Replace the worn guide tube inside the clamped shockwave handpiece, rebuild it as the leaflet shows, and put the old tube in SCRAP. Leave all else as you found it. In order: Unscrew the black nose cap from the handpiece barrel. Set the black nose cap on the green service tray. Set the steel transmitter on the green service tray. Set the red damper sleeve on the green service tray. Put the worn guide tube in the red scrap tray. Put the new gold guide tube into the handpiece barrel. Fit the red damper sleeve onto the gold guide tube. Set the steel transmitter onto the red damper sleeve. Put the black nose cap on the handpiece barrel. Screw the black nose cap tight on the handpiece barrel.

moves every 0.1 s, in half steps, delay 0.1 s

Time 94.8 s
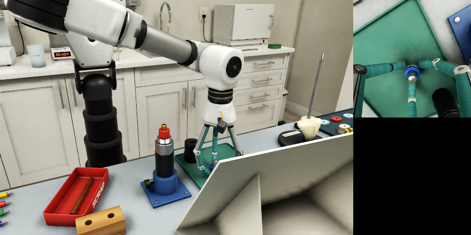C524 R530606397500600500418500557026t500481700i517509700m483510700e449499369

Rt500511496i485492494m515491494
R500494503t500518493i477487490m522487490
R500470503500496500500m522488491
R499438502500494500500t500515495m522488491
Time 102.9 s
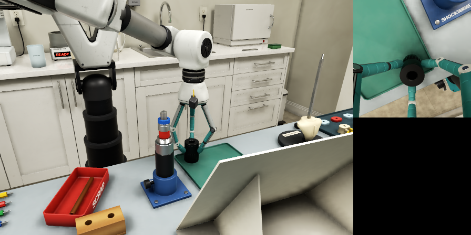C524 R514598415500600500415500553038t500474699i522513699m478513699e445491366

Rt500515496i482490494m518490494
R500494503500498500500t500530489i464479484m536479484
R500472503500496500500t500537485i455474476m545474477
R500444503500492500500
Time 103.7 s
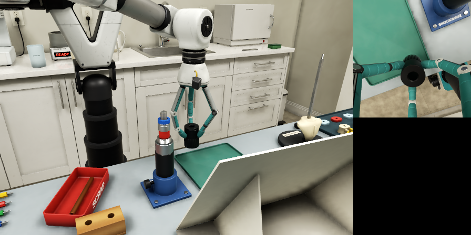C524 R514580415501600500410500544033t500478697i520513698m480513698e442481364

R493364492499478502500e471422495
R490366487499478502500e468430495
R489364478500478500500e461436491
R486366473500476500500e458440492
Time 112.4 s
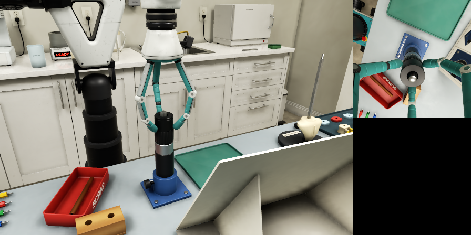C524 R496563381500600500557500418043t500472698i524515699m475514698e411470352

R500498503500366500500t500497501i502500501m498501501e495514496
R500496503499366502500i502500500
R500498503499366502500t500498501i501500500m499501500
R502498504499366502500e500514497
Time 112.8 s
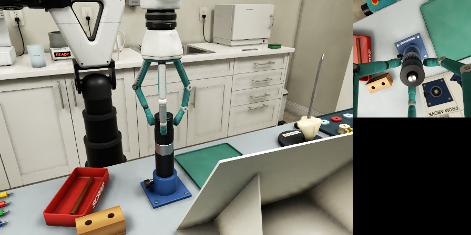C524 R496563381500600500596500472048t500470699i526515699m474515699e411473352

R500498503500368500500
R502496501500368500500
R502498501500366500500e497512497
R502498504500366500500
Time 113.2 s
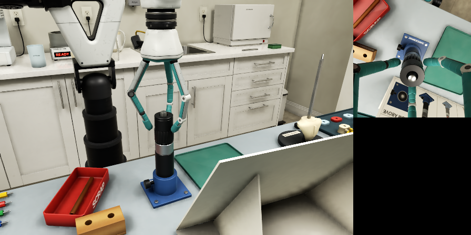C524 R496563381500600500588500547049t500468700i527515699m473516699e410475351

R502498504499366502500
R502498504499366502500e498508499
R500498503499366502500
R502498501500366500500
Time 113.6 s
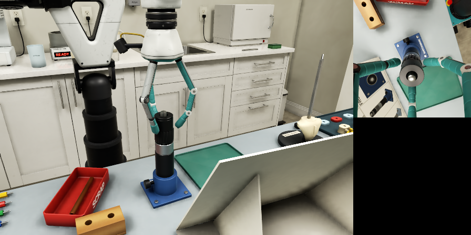C524 R496563381500600500521500598049t500468700i527515699m473516699e411476351

R500498503500366500500e497508497
R500498503500366500500
R500498503500366500500
R500496503500366500500e494504498
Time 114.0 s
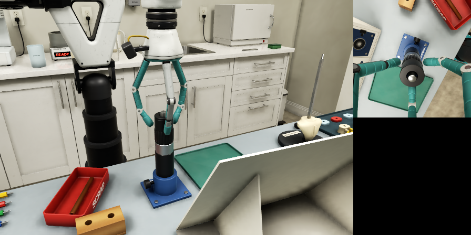C524 R496563381500600500455500589049t500468700i527515699m473516699e411478351

R500496503500366500500
R500498503498374499500
R502500504500410500500
R502500501500450500500
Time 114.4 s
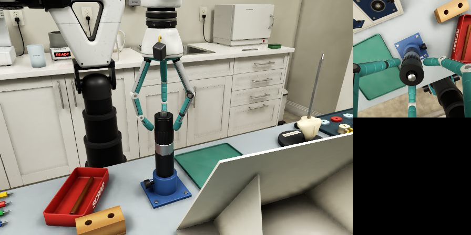C524 R496563381500600500404500528049t500468700i527515699m473516699e410479351

hold
hold
hold
hold
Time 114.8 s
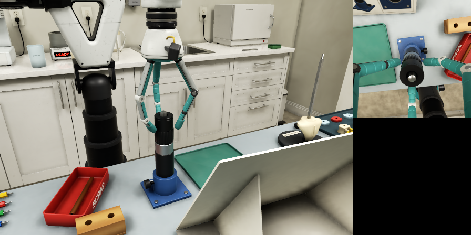C524 R496563381500600500402500521049t500468700i527515699m473516699e410479351

R502498504500504500500t500506500i496498500m504498500
R502498504500506500500
R502498504500508500500t500506500i496498500m504498500
R500498503500510500500t500504500i496498500m504498500
R500498503500510500500t500501500m504498500
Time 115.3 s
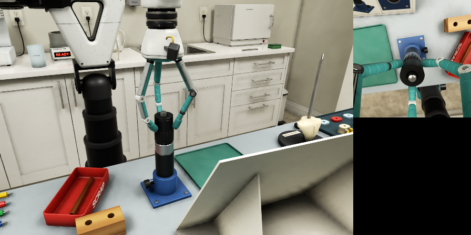C524 R496563381500600500403500525038t500475700i522513700m478513699e410479351

R500498503500518500500t500514496i484490495m516490495
R500498503500552500500t500527490i468482486m530482487
R500498503499594502500t500532487i462479482m535478483e502490501
R500498503499626502500t500528490i466482485m532480486
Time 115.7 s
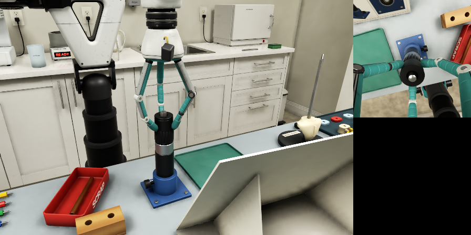C524 R496563381500600500412500548034t500477699i521512699m480513699e410479351

R499496504499638502500t500526491m531480486
R499496504498640499500t500527490i465481484m532479485e497488500
R499496504498640499500
R500496503500642500500
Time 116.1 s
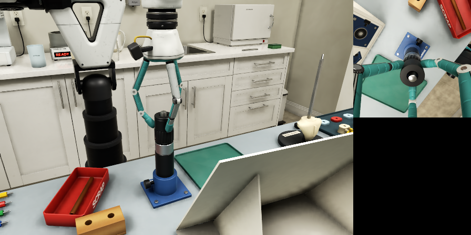C524 R496563381500600500483500599034t500477699i520512699m480512699e411477351

R500498503500642500500t500529490i464480484m534478484e499488502
R500496503500642500500t500530489i463480483m535478483
R500496503500642500500
R502496504500642500500
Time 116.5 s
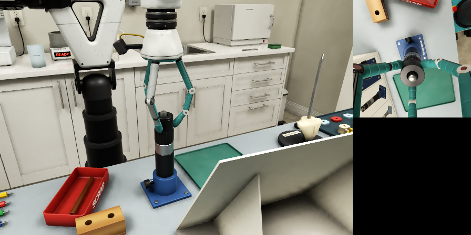C524 R496563381500600500553500585034t500477698i520512699m480512699e411475351

R500496503500642500500e499490502
R502496504500642500500
R502496504500642500500
R502496504500642500500e500484503
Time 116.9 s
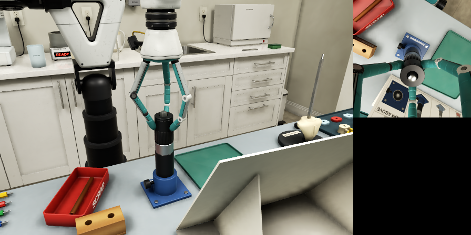C524 R496563381500600500598500519034t500477698i520512699m480513699e411474351

R500496503500642500500
R503496503500642500500
R502498501500642500500
R502496501500642500500e500486503
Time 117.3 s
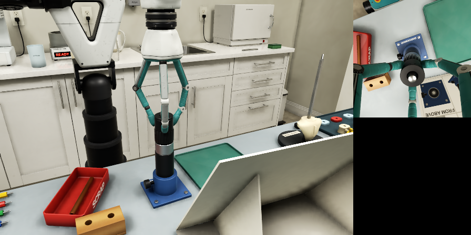C524 R496563381500600500581500442034t500477698i520512699m480513699e411472352

R502496501500640500500
R502496501500640500500
R502496501500642500500e499480504
R502496501500642500500
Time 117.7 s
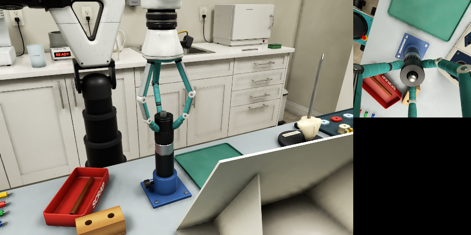C524 R496563381500600500513500401034t500477698i521512699m480512699e412469353

R500496503500634500500m535477483
R500496503500596500500
R500496503500552500500
hold
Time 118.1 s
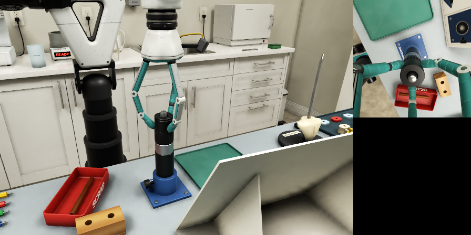C524 R496563381500600500453500412034t500477698i521512699m480512699e412467353

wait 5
R499494502
hold
hold
R499494502500498500500t500515496i480489493m518488493
R499494502500494500500t500501500i500500501m500500501
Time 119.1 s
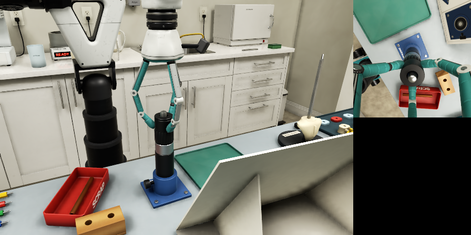C524 R496563381500600500452500412034t500477698i521512699m480512699e412467353

R500494503500490500500t500499500i501501500m499501500
R500496503500480500500t500499500i501501500m499501500
R500498503500444500500t500499499i501501499m499501499
R500498503500404500500t500499499i502501499m498501499e495510496
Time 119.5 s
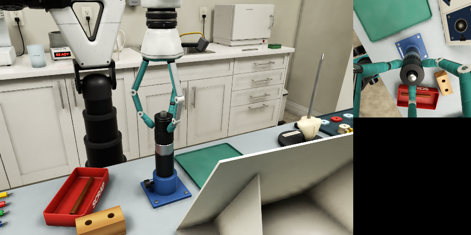C524 R496563381500600500459500409039t500474699i523513700m478513699e412467353

R500498503500374500500t500496500i504502500m496502500
R500498503500362500500t500495501
R500500503500358500500t500497501e498516496
R500500503500358500500
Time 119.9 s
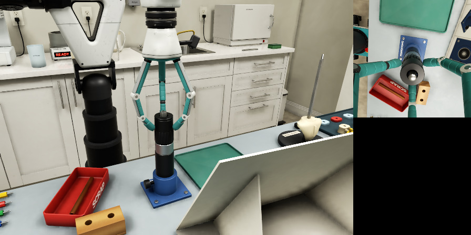C524 R496562381500600500528500404048t500469699i526515699m474515699e411470352

R500498503500358500500m499501500
R502498504500358500500
R502498501498358499500e495514496
R502498501498358499500
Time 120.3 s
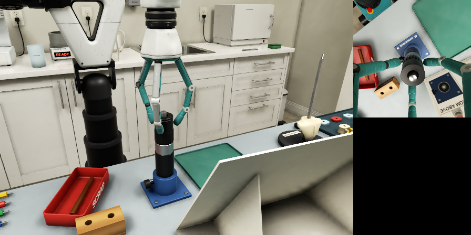C524 R496563381500600500589500455049t500469699i527515699m473516699e411472352

R500498503499358502500
R502498504499358502500e501512498
R502498504499358502500
R503498503500358500500
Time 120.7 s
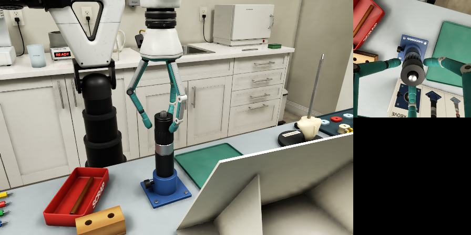C524 R496563381500600500594500535049t500469699i527515699m473516699e411474351

R500498503500358500500e497512497
R500498503500358500500
R500498503500358500500
R500498503500358500500e498508496
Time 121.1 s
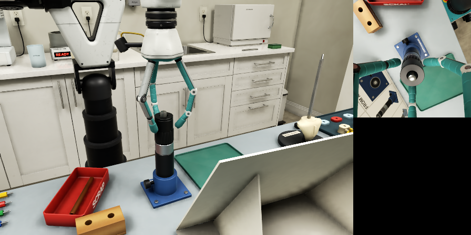C524 R496563381500600500538500592049t500469699i527515699m473516699e410476351

R502498501498358499500
R502498501498358499500
R502500504498358499500
R502500504499366502500e497506497
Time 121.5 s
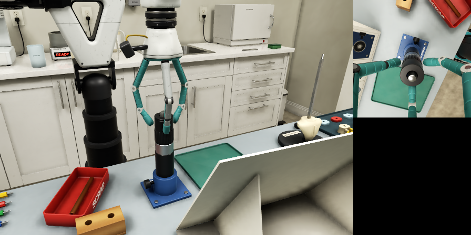C524 R496562381500600500458500591049t500469699i527515699m473516699e410478351

R500500503499404502500
R500498503499448502500
hold
R500498503
